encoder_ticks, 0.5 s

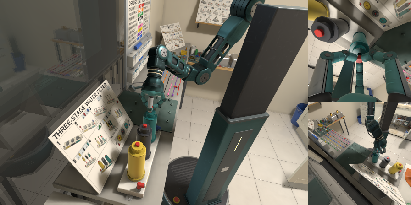R joints -95 23 100 33 -98 134, -21 434 212, 0 0 -100, 90 -44 0, 11, tips 0 -15 135, 12 7 136, -12 7 136. Torso joints 839. Base. Camera -634 664 697, 77 -30 -56, -31 -95 9
962,2313,3189,2429,929,3577,11,0,-15,135,12,7,136,-12,7,136,839,0,0,2048

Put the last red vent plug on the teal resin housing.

962,2305,3174,2427,949,3564,0,0,-11,133,7,2,132,-6,2,132,839,0,0,2048
